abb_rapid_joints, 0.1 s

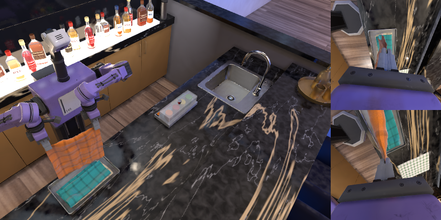R joints 150 69 71 113 63 141 -86, 391 -306 336, 16 0 -99, 96 -23 16, 3. L joints 124 1 94 71 68 127 105, 447 -83 333, 16 -1 -99, 96 -23 16, 3. Torso joints 800. Base. Camera 1121 -455 1261, -40 55 -73, 75 65 8
T_ROB_R: MoveAbsJ [150.0,69.5,70.8,112.8,62.8,141.1,-86.2], vmax, fine, tool0;
T_ROB_R: g_MoveTo 2.6;
T_ROB_L: MoveAbsJ [124.2,1.4,94.2,71.5,67.8,126.5,105.3], vmax, fine, tool0;
T_ROB_L: g_MoveTo 2.8;
Set_torso [800.2];
Set_base [0.0,0.0,0.0];

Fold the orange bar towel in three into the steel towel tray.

T_ROB_R: MoveAbsJ [153.9,73.2,65.9,112.0,58.2,142.9,-102.0], vmax, fine, tool0;
T_ROB_R: g_MoveTo 2.5;
T_ROB_L: MoveAbsJ [123.5,-1.7,97.7,74.4,65.8,127.7,120.2], vmax, fine, tool0;
T_ROB_L: g_MoveTo 5.2;
